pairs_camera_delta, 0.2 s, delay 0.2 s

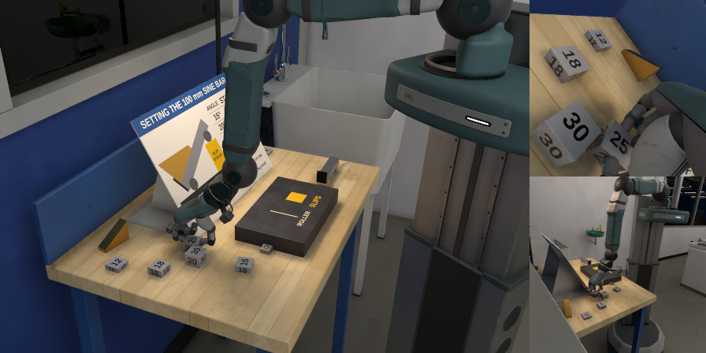R -167 158 1254, 0 85 53, -98 -11 17, 19, tips 17 23 106, 17 70 107, 6 44 69. Base. Camera 1596, 2 -89 -46

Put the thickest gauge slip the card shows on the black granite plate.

position x=+4 y=-35 z=-15 rotation rx=-0.7 ry=+1.2 rz=+0.9 grip=-15 thumb thumb_x=+1 thumb_y=+10 thumb_z=-3 index index_x=+1 index_y=-10 index_z=-3 middle middle_x=+0 middle_y=+0 middle_z=-5 | base forward=+0 left=+0 turn_left=+0.0
